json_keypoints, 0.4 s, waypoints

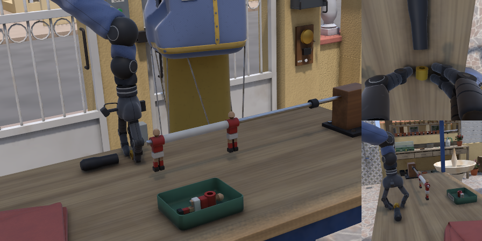R 824 -337 823, 2 1 -100, -97 -24 -2, 44, tips 0 -34 176, 15 33 177, -15 32 178. Camera 2247 -328 1378, -95 9 -31, 12 99 -7
{"arm": {"points": [821.4, -338.9, 942.6, 854.8, -329.6, 823.5, 793.2, -344.9, 821.9], "thumb": [0.0, -33.6, 176.0], "index": [15.2, 32.8, 177.5], "middle": [-15.2, 32.1, 177.9]}}

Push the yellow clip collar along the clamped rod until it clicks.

{"arm": {"points": [821.8, -337.8, 943.0, 847.4, -330.0, 823.6, 800.8, -342.2, 822.5], "thumb": [0.0, -24.0, 176.7], "index": [15.2, 22.9, 177.9], "middle": [-15.2, 22.3, 178.0]}}
